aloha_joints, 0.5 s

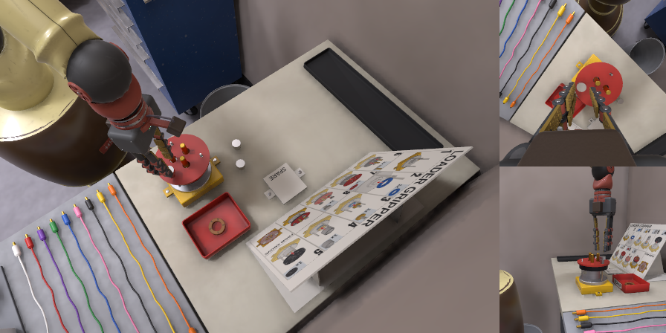R joints 4 1 32 101 0 46 161, 525 -33 187, 1 -1 -100, -27 96 -1, 30. Torso joints 255. Base. Camera 851 -189 784, -23 35 -91, 89 45 -5
[0.065, 0.011, 0.553, 1.754, -0.008, 0.808, 2.810, 0.23, 0.255, 0.000, 0.000, 0.000]

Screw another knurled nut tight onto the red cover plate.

[-0.094, 0.083, 0.530, 1.671, -0.008, 0.848, 2.109, 0.23, 0.255, 0.000, 0.000, 0.000]
